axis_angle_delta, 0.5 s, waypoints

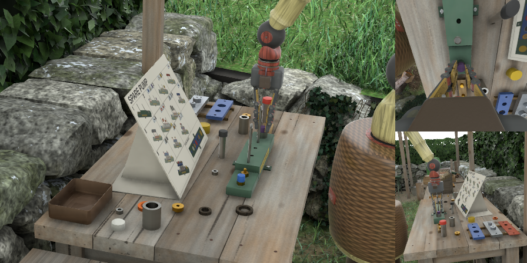R 376 -211 81, 0 -1 -100, 94 -33 0, 20. Base. Camera 751 1636 804, -9 -92 -38, -100 8 5

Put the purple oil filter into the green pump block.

position: -0.1 0.0 -0.2; rotation: 0.33 0.93 0.13 0.2; gripper: 3.5
base: 0.0 0.0 0.0
